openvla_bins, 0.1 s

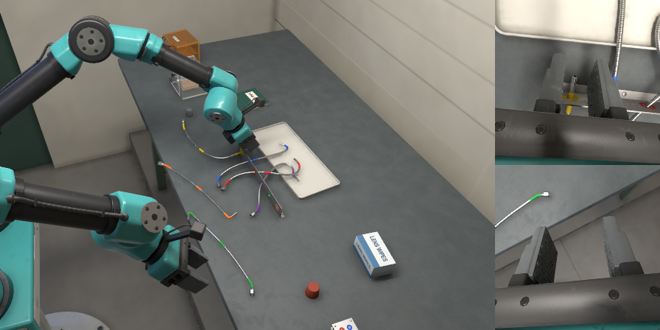R -98 212 885, 67 56 49, 8 60 -79, 50. L 9 -71 1395, 46 48 75, 40 64 -66, 26. Camera 953, 4 -73 -69

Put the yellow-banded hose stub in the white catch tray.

128 128 128 128 128 128 135 128 131 130 128 128 128 71
